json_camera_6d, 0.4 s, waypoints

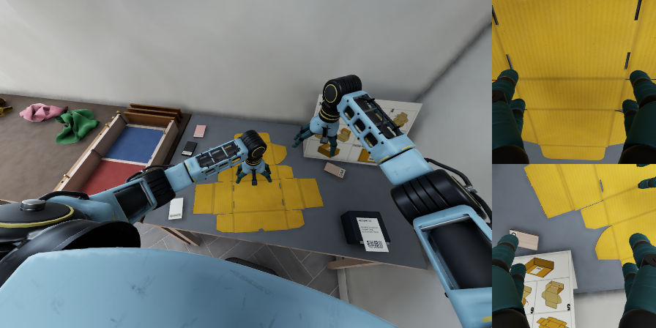R 247 -69 643, 0 55 84, -96 -24 16, 112, tips 19 -66 131, 19 66 131, -19 66 131, -19 -66 131. L 32 53 737, 5 51 86, -100 4 3, 112, tips 19 66 131, 19 -66 131, -19 -66 131, -19 66 131. Base. Camera 1548, 0 -54 -84
{"right": {"position": [0.247, -0.069, 0.643], "rotation": [-0.282, 0.805, -0.523, -0.959, -0.235, 0.156], "gripper": 0.112, "thumb": [0.019, -0.066, 0.131], "index": [0.019, 0.066, 0.131], "middle": [-0.019, 0.066, 0.131], "ring": [-0.019, -0.066, 0.131]}, "left": {"position": [0.032, 0.053, 0.737], "rotation": [0.019, 0.858, -0.514, -0.999, 0.042, 0.032], "gripper": 0.112, "thumb": [0.019, 0.066, 0.131], "index": [0.019, -0.066, 0.131], "middle": [-0.019, -0.066, 0.131], "ring": [-0.019, 0.066, 0.131]}, "base": [0.000, 0.000, 0.000]}

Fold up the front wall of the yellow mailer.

{"right": {"position": [0.246, -0.069, 0.642], "rotation": [-0.282, 0.805, -0.523, -0.959, -0.236, 0.155], "gripper": 0.112, "thumb": [0.019, -0.066, 0.131], "index": [0.019, 0.066, 0.131], "middle": [-0.019, 0.066, 0.131], "ring": [-0.019, -0.066, 0.131]}, "left": {"position": [0.023, 0.051, 0.735], "rotation": [0.040, 0.843, -0.537, -0.999, 0.040, -0.011], "gripper": 0.112, "thumb": [0.019, 0.066, 0.131], "index": [0.019, -0.066, 0.131], "middle": [-0.019, -0.066, 0.131], "ring": [-0.019, 0.066, 0.131]}, "base": [0.000, 0.000, 0.000]}
